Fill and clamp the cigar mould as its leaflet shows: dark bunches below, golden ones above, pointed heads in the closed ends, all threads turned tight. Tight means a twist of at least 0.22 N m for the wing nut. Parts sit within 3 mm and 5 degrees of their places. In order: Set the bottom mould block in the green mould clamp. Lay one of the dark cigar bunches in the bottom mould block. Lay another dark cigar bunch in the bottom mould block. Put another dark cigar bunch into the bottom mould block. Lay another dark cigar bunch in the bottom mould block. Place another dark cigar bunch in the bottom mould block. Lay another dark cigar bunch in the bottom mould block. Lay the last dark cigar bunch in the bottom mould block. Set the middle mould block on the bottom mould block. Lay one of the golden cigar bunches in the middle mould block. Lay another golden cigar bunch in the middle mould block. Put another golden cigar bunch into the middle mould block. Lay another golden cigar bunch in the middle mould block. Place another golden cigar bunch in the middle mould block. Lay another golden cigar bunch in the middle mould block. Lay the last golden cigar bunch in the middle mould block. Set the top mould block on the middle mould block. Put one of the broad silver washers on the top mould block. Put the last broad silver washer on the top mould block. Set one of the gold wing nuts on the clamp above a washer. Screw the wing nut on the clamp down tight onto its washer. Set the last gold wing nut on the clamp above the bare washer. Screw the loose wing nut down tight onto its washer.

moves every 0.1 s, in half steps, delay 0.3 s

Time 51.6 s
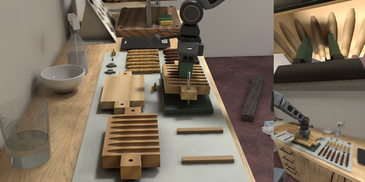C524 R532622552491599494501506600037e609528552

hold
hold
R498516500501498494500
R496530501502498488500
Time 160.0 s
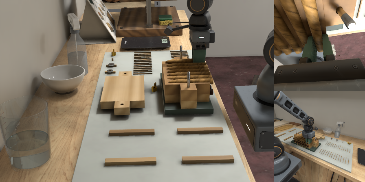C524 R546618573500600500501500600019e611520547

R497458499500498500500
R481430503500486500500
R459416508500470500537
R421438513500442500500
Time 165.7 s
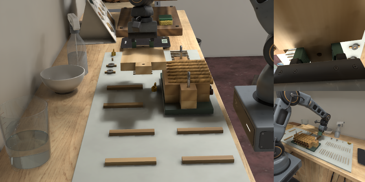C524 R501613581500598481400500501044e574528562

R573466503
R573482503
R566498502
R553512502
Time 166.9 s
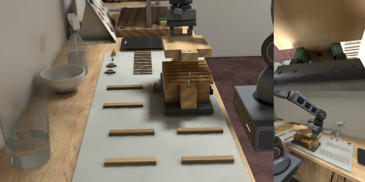C524 R532605582500598481400501501044e599521553

R500502500502500499500
R500506500506500499500
R502506499509500500500
R502506499509500500500
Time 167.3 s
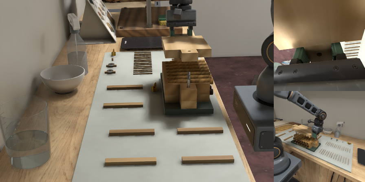C524 R532605582500598481400501501044e599521553

R501506502504500500500
R500508500
R500506500
R502506499
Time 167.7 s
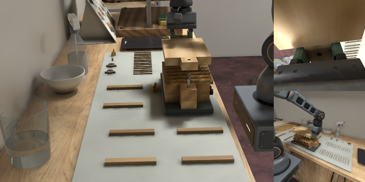C524 R532607583501599489400501501044e600521552

R500506500
R500506500497500499500
R499504498
hold
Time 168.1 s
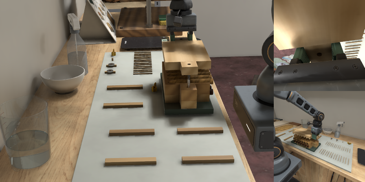C524 R532609583501599490400501501044e599521553

hold
hold
R502506499498500501500
R502518499500500500500
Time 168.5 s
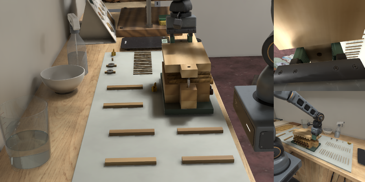C524 R532611583501600490400501501044e599521553

R500524500503500501500
R500524500
R500520500501500502500
R500518500500500500500
R499510498
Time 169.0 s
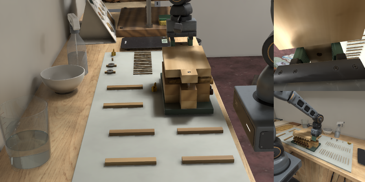C524 R532614583501600493400501501044e598521553

hold
hold
R500498500496500500500
hold
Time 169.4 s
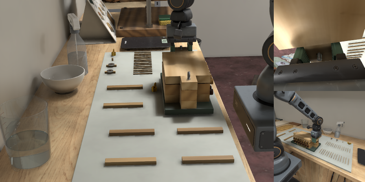C524 R532618583501600494400501501044e596521554

hold
hold
hold
hold
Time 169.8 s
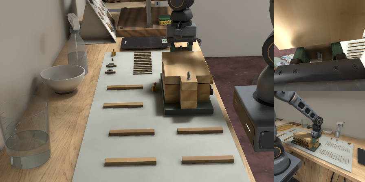C524 R532618583501600493400501501044e596521554

hold
R500498500
R500500500500500500512
hold
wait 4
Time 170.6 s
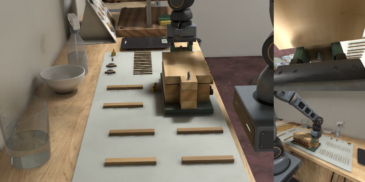C524 R532618583501600493400501501044e596521554

R500496500502500499500
R500478500504500500500
R496456500504502500500
R485432506502512499500
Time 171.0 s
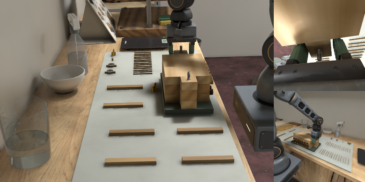C524 R532618583501600493400501501056e596521554

R464424514502526499478
R431442527501550497500
R400472538503570496500
R383504544503580496500
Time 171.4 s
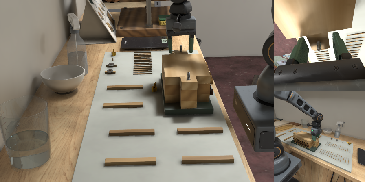C524 R531609583501600495400501505056e599521553

R385528543501582497500
R390546540502580499500
R392558540502576499500
R394568539502574499500
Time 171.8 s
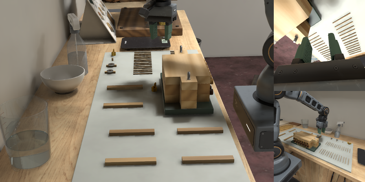C524 R512602590501600497412502547035e586524558

R400572538503572501500
R406572537504568500500
R415564532503562501500
R429554528503552501500
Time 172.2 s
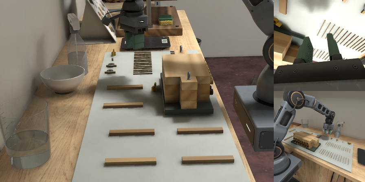C524 R490613598501600498449503586034e564535567

R447542520501538502500
R470532511501520502500
R488524504
hold
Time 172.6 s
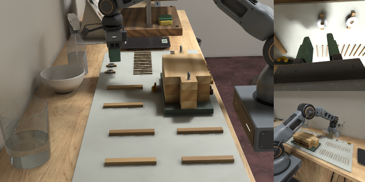C524 R473626605501600500491501600034e548552574

hold
R500502500
hold
hold
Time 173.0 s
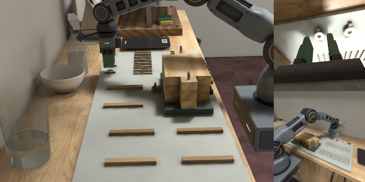C524 R469631606501600500500500600034e545557575

R500502500
R500514500
R500528500
R500530500
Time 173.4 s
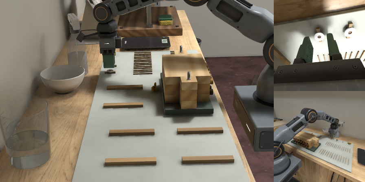C524 R469631606501600500500500600034e545557575

R500522500500500500484
R500512500
hold
hold
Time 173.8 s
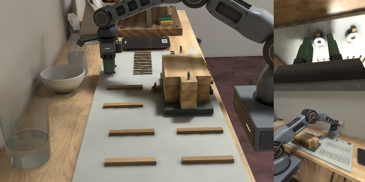C524 R469636606501600500500500600034e544559575

hold
hold
R500498500
R500484500500500500493
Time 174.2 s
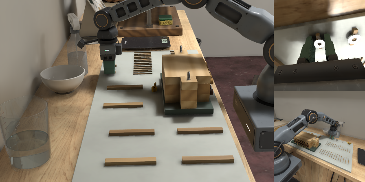C524 R469637606501600500500500600024e544559575

R504470495500500500504
R521464471
R541464443
R557458419
R568454409
